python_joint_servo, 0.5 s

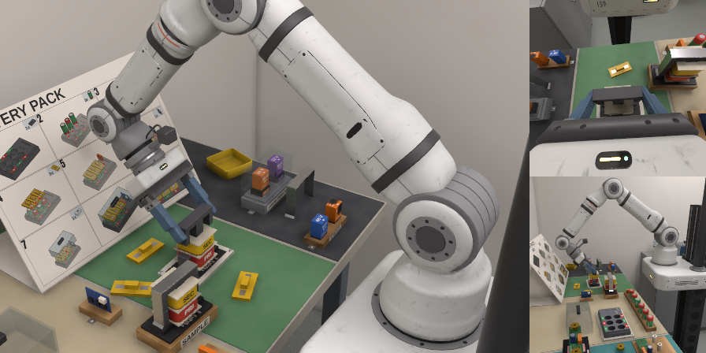R joints -4 47 94 -1 83 -1, 484 23 94, -70 -7 -71, -9 100 -1, 80. Torso joints 555. Base. Camera -185 771 820, 48 -69 -54, -81 -58 2
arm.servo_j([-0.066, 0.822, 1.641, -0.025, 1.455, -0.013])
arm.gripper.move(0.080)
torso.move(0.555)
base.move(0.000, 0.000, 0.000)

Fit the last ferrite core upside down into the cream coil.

arm.servo_j([-0.066, 0.864, 1.635, -0.025, 1.419, -0.011])
arm.gripper.move(0.070)
